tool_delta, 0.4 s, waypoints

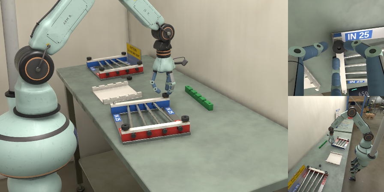R 69 539 1432, 1 100 1, -41 1 -91, 36, tips 0 -26 146, 24 12 147, -22 13 146. Base. Camera 623, -1 37 93, 100 4 0

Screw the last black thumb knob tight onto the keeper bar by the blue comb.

R444448488512514423502t500499500i500501500m499501501 B500500500
